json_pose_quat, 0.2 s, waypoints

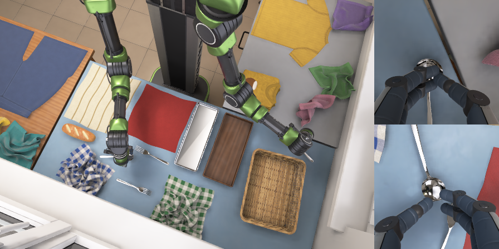R 565 -5 57, -11 -3 -99, -97 -20 11, 10, tips 0 -14 146, 12 13 147, -12 13 147. L 173 761 37, -13 7 -99, -85 51 15, 0, tips 0 4 145, 12 -5 146, -12 -5 146. Base. Camera 583 305 1268, -22 -8 -97, -36 93 1
{"right": {"position": [0.565, -0.005, 0.057], "rotation": [0.047, 0.773, -0.632, -0.034], "gripper": 0.010, "thumb": [0.000, -0.014, 0.146], "index": [0.012, 0.013, 0.147], "middle": [-0.012, 0.013, 0.147]}, "left": {"position": [0.173, 0.761, 0.037], "rotation": [0.039, 0.493, -0.867, -0.065], "gripper": 0.000, "thumb": [0.000, 0.004, 0.145], "index": [0.012, -0.005, 0.146], "middle": [-0.012, -0.005, 0.146]}, "base": [0.000, 0.000, 0.000]}

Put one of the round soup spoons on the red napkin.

{"right": {"position": [0.558, -0.010, 0.049], "rotation": [0.027, 0.782, -0.623, -0.016], "gripper": 0.019, "thumb": [0.000, -0.021, 0.146], "index": [0.012, 0.020, 0.147], "middle": [-0.012, 0.020, 0.147]}, "left": {"thumb": [0.000, 0.002, 0.144], "index": [0.012, -0.003, 0.146], "middle": [-0.012, -0.003, 0.145]}}
